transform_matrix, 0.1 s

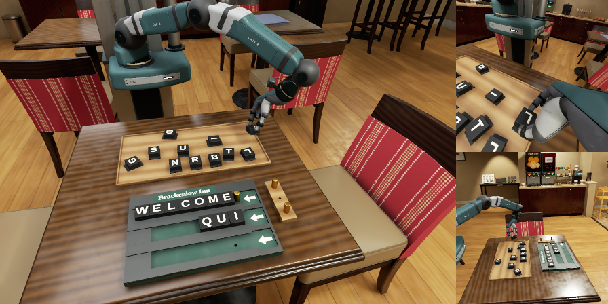R 478 333 830, 20 -48 -85, -97 0 -23, 20, tips 15 22 124, 15 71 126, 6 44 65. Camera 1182 -1 1328, -74 25 -62, 32 95 1
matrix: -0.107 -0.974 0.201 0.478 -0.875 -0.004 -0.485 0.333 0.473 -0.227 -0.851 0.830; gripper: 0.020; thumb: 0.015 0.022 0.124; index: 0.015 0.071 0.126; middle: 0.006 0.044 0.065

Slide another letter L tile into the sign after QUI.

matrix: -0.436 -0.873 0.220 0.489 -0.786 0.250 -0.566 0.328 0.439 -0.420 -0.794 0.830; gripper: 0.006; thumb: 0.015 0.028 0.123; index: 0.016 0.063 0.125
